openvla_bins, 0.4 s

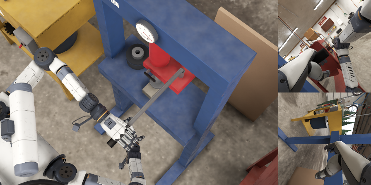R -20 186 1785, 44 -22 87, -70 -69 18, 88, tips 15 -5 124, 21 98 126, 4 98 126, -13 99 122, -27 96 107. L -51 206 1409, 51 64 58, -52 -32 79, 26, tips 15 -26 124, 21 -67 126, 4 -67 125, -12 -68 122, -28 -70 109. Camera 2535, -2 -37 -93

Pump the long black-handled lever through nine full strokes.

128 128 128 128 128 128 235 128 128 128 128 128 128 128 128 128 128 128 128 128 128 128 136 134 163 145 145 122 68 128 128 128 128 128 128 128 128 128 128 128 128 128 128 128
